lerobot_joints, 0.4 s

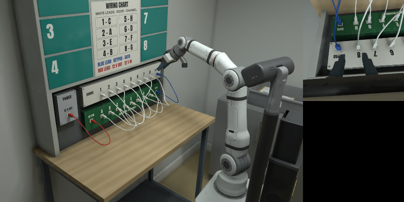R joints 22 4 79 14 57 -21, 606 -170 295, 67 -5 -74, 7 100 -1, 38. Torso joints 289. Base. Camera -236 1134 774, 52 -75 -41, -81 -58 2
{"j1.pos": 21.8, "j2.pos": 3.9, "j3.pos": 78.8, "j4.pos": 13.8, "j5.pos": 57.1, "j6.pos": -21.2, "grip.pos": 35, "t1.pos": 289.1, "forward.pos": 0.0, "left.pos": 0.0, "turn_left.pos": 0.0}

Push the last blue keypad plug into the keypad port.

{"j1.pos": 10.8, "j2.pos": -3.6, "j3.pos": 82.8, "j4.pos": 5.5, "j5.pos": 59.6, "j6.pos": -8.5, "grip.pos": 51, "t1.pos": 289.1, "forward.pos": -0.1, "left.pos": 0.0, "turn_left.pos": 0.0}
